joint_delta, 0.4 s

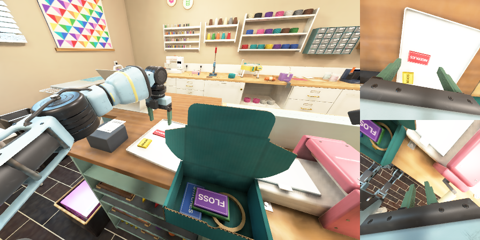R joints 147 54 -83 121 116 -105 20, 400 -238 1022, 1 0 -100, 77 -64 0, 24. L joints 133 24 -90 45 95 -100 14, 682 277 944, -1 -2 -100, -12 -99 2, 93. Torso joints 313. Base. Head 18 30. Camera 229 28 1238, 82 27 -50, 31 -95 0

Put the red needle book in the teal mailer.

L503510473522517522505496 B500500500
